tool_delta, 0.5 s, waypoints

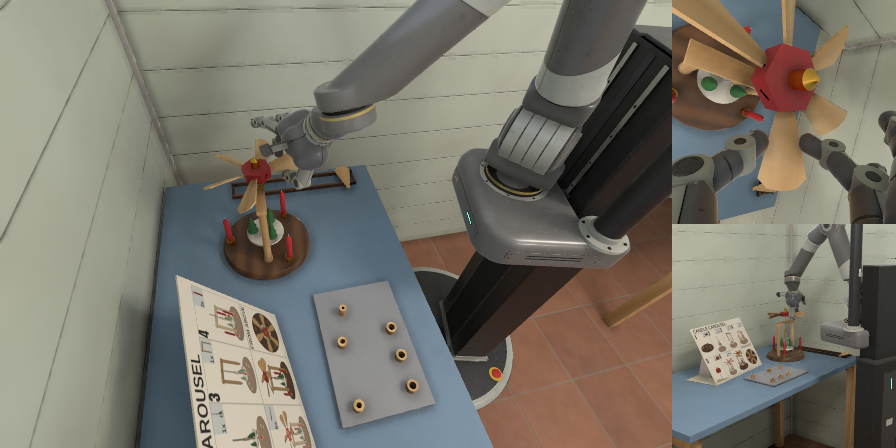R -85 497 603, -42 79 44, -38 -60 71, 30, tips 0 -28 176, 30 100 174, 0 25 178, -30 100 174. Base. Camera 774, 5 76 65, 100 -6 0

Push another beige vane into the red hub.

R500500500500500500507t500496500i500500500m500505500r500500500 B500500500
